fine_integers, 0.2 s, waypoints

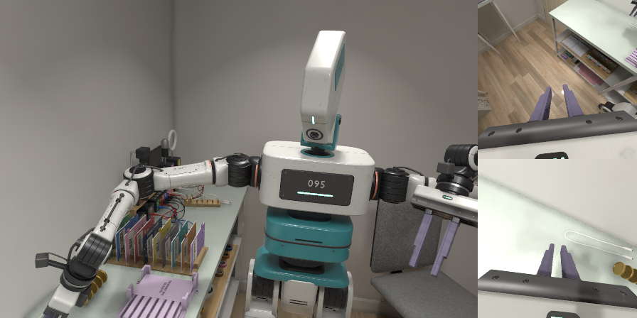R 511 -628 124, 16 -51 -85, -95 -30 0, 17. L 408 213 369, 47 -33 -82, -57 -82 0, 30. Base. Camera 1067 -106 767, -95 -13 -29, -15 99 5
51140,-62829,12352,22084,-16219,6364,1748,40799,21250,36945,27056,-8515,8555,3007,0,0,0

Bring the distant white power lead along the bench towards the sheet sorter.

51221,-67003,9534,20890,-17092,6328,1748,40805,21245,36957,27055,-8516,8551,3007,-11,3,0
